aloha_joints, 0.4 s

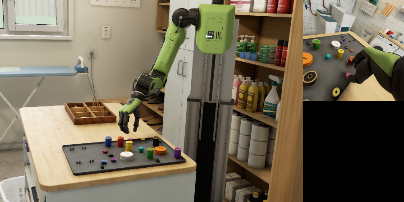R joints 5 18 97 -66 41, 526 -301 65, 11 9 -99, 83 -56 4, 32, tips 15 24 125, 24 71 126, 7 70 125, -10 40 66. Torso joints 867. Base. Camera 2012 104 574, -95 -20 -24, -22 97 5
[0.086, 0.314, 1.700, -1.160, 0.716, 0.33, 0.015, 0.024, 0.125, 0.024, 0.071, 0.126, 0.007, 0.070, 0.125, -0.010, 0.040, 0.066, 0.867, 0.000, 0.000, 0.000]

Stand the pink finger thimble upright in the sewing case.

[0.084, 0.295, 1.581, -1.037, 0.697, 0.33, 0.015, 0.023, 0.125, 0.024, 0.071, 0.126, 0.007, 0.070, 0.125, -0.010, 0.040, 0.066, 0.867, 0.000, 0.000, 0.000]
